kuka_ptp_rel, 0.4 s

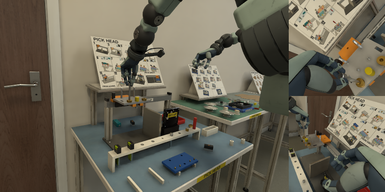R joints 155 34 8 107 -17 -35 -18, 481 -149 391, -28 50 -82, 87 50 0, 29, tips 12 18 105, 20 60 105, 5 61 105, -8 34 55. L joints 151 -5 -9 113 -10 -1 2, 545 219 310, 1 -1 -100, -100 -1 -1, 8, tips 13 -30 105, 20 -50 106, 5 -50 105, -9 -37 47. Torso joints 778. Base. Camera -27 565 401, 79 -58 -21, -58 -81 5

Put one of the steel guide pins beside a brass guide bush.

R: GRIP(29.5)
L: PTP_REL {A1 -0.76, A2 0.04, A3 0.08, A4 0.14, A5 0.10, A6 0.90, A7 -0.02}
L: GRIP(0.0)
